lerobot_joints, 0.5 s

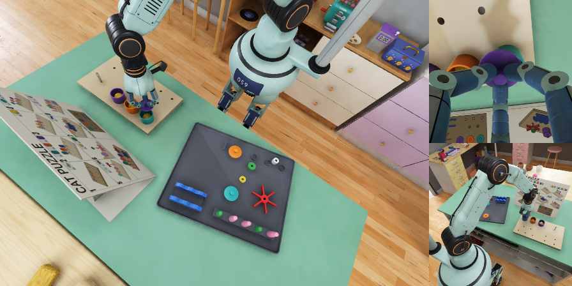R joints 25 34 99 5 40 -76, 454 -217 103, 0 1 -100, 67 74 0, 10, tips 0 -13 145, 11 6 145, -11 6 145. Torso joints 274. Base. Camera 697 154 688, -41 -13 -90, -57 81 14
{"j1.pos": 24.7, "j2.pos": 34.2, "j3.pos": 98.5, "j4.pos": 5.4, "j5.pos": 40.4, "j6.pos": -76.4, "grip.pos": 7, "thumb_x.pos": 0.0, "thumb_y.pos": -13.4, "thumb_z.pos": 145.4, "index_x.pos": 10.9, "index_y.pos": 6.4, "index_z.pos": 145.2, "middle_x.pos": -11.4, "middle_y.pos": 6.5, "middle_z.pos": 145.0, "t1.pos": 273.8, "forward.pos": 0.0, "left.pos": 0.0, "turn_left.pos": 0.0}

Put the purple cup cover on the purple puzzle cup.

{"j1.pos": 34.0, "j2.pos": 43.3, "j3.pos": 81.4, "j4.pos": 5.3, "j5.pos": 48.5, "j6.pos": -84.4, "grip.pos": 0, "thumb_x.pos": 0.0, "thumb_y.pos": -3.3, "thumb_z.pos": 140.3, "index_x.pos": -1.9, "index_y.pos": -1.7, "index_z.pos": 137.0, "middle_x.pos": 1.3, "middle_y.pos": -0.7, "middle_z.pos": 137.5, "t1.pos": 273.8, "forward.pos": 0.0, "left.pos": 0.0, "turn_left.pos": 0.0}
